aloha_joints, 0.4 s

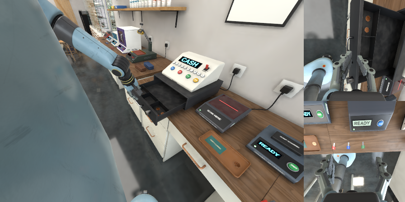R joints 29 0 86 0 -115 0, 515 -241 220, 0 0 -100, 0 -100 0, 104. L joints -48 78 109 30 -40 141, 284 549 127, 34 20 -92, 94 5 35, 17. Torso joints 705. Camera 112 74 513, 38 66 -65, 87 -50 0
[-0.830, 1.354, 1.902, 0.529, -0.694, 2.465, 0.16, 0.511, 0.000, 1.493, -0.001, -2.005, 0.000, 1.00, 0.705]

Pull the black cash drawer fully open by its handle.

[-0.798, 1.517, 1.985, 0.622, -0.750, 2.566, 0.77, 0.510, -0.001, 1.497, -0.001, -2.006, 0.000, 1.00, 0.705]
